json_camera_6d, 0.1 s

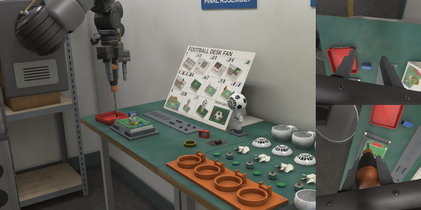R -165 -105 1473, 7 96 26, 46 -26 85, 29. L -172 -115 1725, 6 97 25, 93 -15 34, 48. Base. Camera 469, -6 -97 -25
{"right": {"position": [-0.165, -0.105, 1.473], "rotation": [-0.886, -0.062, 0.459, 0.458, -0.264, 0.849], "gripper": 0.029}, "left": {"position": [-0.172, -0.115, 1.725], "rotation": [-0.369, -0.213, 0.905, 0.927, -0.152, 0.342], "gripper": 0.048}, "base": [0.000, 0.000, 0.000]}

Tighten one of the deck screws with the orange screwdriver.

{"right": {"position": [-0.165, -0.101, 1.475], "rotation": [-0.987, 0.024, 0.156, 0.144, -0.270, 0.952], "gripper": 0.021}, "left": {"position": [-0.171, -0.115, 1.725], "rotation": [-0.369, -0.213, 0.905, 0.927, -0.151, 0.342], "gripper": 0.048}, "base": [0.000, 0.000, 0.000]}
